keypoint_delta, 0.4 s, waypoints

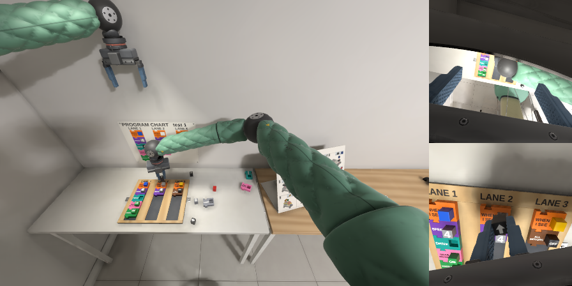R -301 677 516, -3 100 -6, 95 4 31, 19. L -344 184 605, 0 100 0, 100 0 0, 110. Camera 759, 0 63 77, 100 -1 0

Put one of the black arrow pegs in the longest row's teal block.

R426507429505499502471499481 L502500500499499500499499500
